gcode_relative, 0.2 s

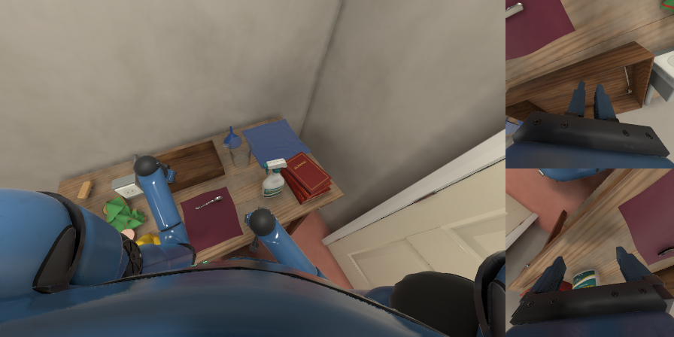R 315 0 88, 31 0 -95, 0 100 0, 94. L 443 434 112, 29 17 -94, -2 99 17, 20. Base. Camera 101 8 790, 55 7 -83, 12 -99 0

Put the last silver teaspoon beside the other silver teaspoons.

T2 G91 G1 X9.8 Y21.0 Z-0.1 A-2.4 B-0.8 C6.7 S20.0
